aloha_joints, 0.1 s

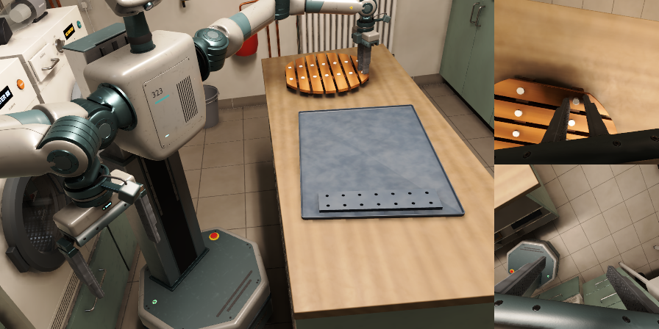R joints -4 113 17 124 -65 87 -143, 402 -450 243, 0 0 -100, 0 -100 0, 128. L joints 65 95 -73 72 -85 83 29, 364 831 52, 0 0 -100, 79 -62 1, 29. Torso joints 669. Base. Camera 901 -672 791, -51 62 -60, 82 56 -12
[1.132, 1.664, -1.266, 1.255, -1.486, 1.454, 0.498, 0.22, -0.076, 1.966, 0.294, 2.157, -1.127, 1.520, -2.493, 1.00, 0.669, 0.000, 0.000, 0.000]

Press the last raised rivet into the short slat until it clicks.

[1.143, 1.667, -1.244, 1.257, -1.496, 1.485, 0.500, 0.54, -0.075, 1.966, 0.294, 2.157, -1.127, 1.520, -2.493, 1.00, 0.669, 0.000, 0.000, 0.000]
